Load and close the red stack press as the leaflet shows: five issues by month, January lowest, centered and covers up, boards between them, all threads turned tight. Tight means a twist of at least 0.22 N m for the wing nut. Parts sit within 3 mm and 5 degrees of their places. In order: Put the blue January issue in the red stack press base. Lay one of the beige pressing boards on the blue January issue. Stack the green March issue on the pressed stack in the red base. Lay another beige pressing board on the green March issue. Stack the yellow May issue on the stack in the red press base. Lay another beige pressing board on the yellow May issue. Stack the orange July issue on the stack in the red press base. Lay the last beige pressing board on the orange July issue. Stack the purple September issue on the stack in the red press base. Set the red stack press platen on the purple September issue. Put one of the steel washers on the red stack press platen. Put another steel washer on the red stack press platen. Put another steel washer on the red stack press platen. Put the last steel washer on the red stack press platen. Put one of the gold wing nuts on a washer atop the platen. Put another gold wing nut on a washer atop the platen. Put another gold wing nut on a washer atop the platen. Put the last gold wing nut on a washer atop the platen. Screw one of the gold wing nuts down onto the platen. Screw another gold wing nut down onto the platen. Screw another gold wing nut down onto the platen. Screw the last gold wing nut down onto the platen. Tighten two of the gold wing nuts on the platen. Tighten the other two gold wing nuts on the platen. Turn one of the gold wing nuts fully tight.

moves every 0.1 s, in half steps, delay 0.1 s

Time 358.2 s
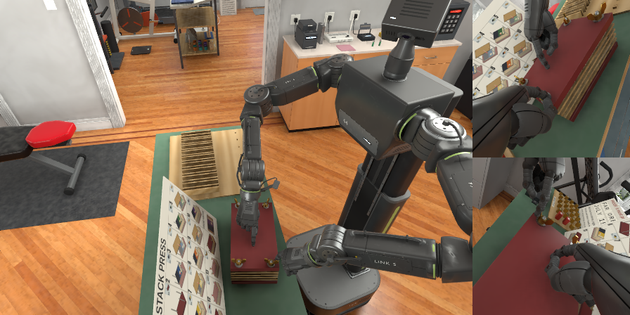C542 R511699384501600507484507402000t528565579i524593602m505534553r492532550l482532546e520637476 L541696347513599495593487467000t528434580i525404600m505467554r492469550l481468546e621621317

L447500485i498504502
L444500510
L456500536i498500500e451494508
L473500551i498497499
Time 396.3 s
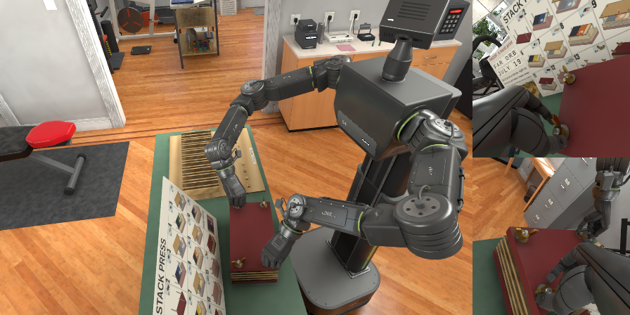C542 R500697409498600499554500416009t513525604i513555605m505536562r492534555l482533550e518639492 L524697355500600500577500564010t514476605i512444605m505463562r492466555l482467550e590612328

R506498501501562497500t503501499 L503498498500562500500t496500499
R506498501499560498500t502501500 L503498498500562500500
R504496502499560498500t502501500 L503496498501560502500e541510483
R503496501497552499500t502501500 L503496498501552502500t495501499
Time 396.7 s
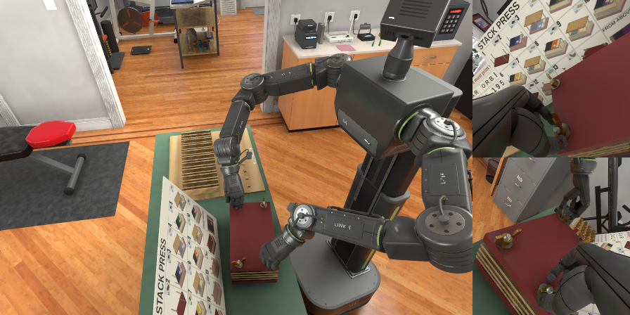C542 R500697409500600500521500402009t513524604i513555605m505536562r492534555l482533550e518636498 L525697355501600500595499532010t514476604i512444605m505463562r492466555l482467550e599615323

R504498499498540501500 L503498498499540503500
R506498498498528501500e504512509 L501498497499528503500
R508498497500522500500t502501500e513542508 L502498499501524502500t496500500
R516494485498516501500e534602501 L502498499500522500500e508502497
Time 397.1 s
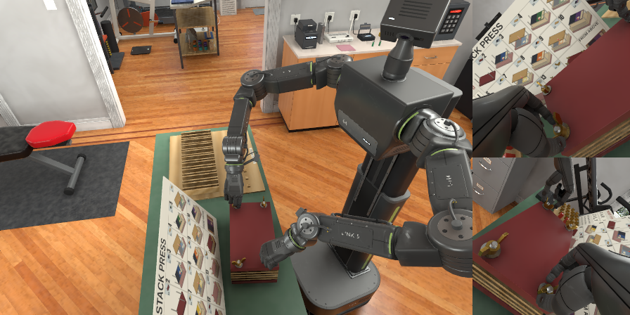C542 R501697409500600500498500400010t513524604i513555605m505536562r492534555l482533550e518634502 L525697355500600499600500509011t512477604i512444605m505463562r492466555l482467550e604616321

R507496493498522501500t502500500e568662491 L502498499500522500500
R499498503500536500500t502501500e606696472 L502498499500532500500e506500498
R492502513500552500500e635696440 L503498498500546500500e503496498
R491504515502562499500t501503500e650668412 L503500498502556499500e500494500
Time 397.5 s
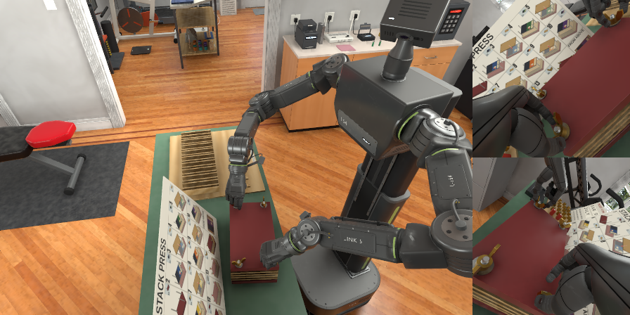C542 R502696407499600498484498401012t514521605i513555605m505536562r492534555l482533550e527657501 L525697355500600499600500493010t512477604i512444605m505463562r492466555l482467550e605616321

R494508516502560499500t500503499e637622406 L502500499500560500500t498500500e497496502
R497510514504542499500e591570431 L499498498501560502500e494502502
R499508510503522501500t499501500e545530463 L497498499501560502500i500501500
L497496502501560502500
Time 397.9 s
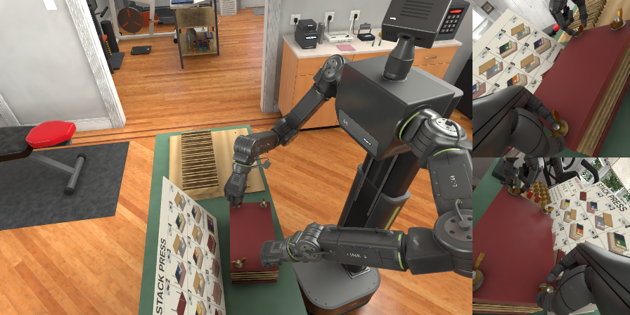C542 R501697409500600499456499410009t514524604i513555605m505536562r492534555l482533550e549680487 L525697354501600499591499459010t512477604i512444605m505463562r492466555l482467550e605615320

Rt499499500 L496496505499560503500
Rt499499500 L499496506497562507500t499500501
R501498502 L501496504494562509500
L502496503495562510500t499499500
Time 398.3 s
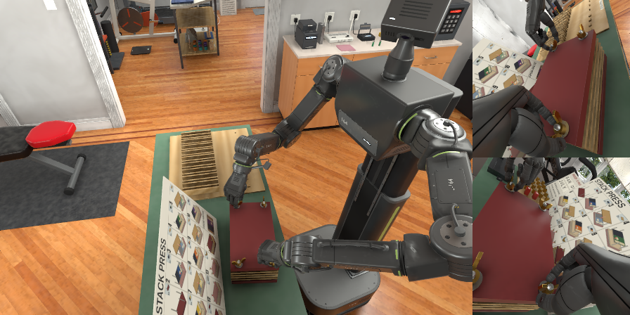C542 R501697409500600499454499411010t513524604i513556605m505536562r492534555l482533550e551681486 L525697354499600498571500430011t512478605i512444605m505463562r492466555l482467550e605620321

L502498503493560512500
L502498503493560512500
L502498503493560512500e479516509
L502498503496560512500
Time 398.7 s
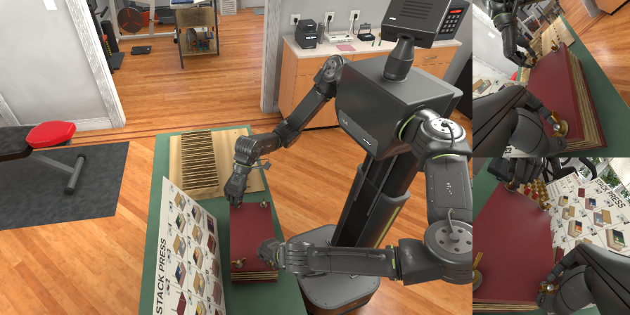C542 R501697409500600499454499411010t513523604i513556605m505536562r492534555l482533550e551681486 L525697354491599496542500409011t513477605i512444605m505463562r492466555l482467550e604624321

L502498503496560512500
L502498503499560513500t499499499
L502498503499560513500
L502498503499560510500e463510517
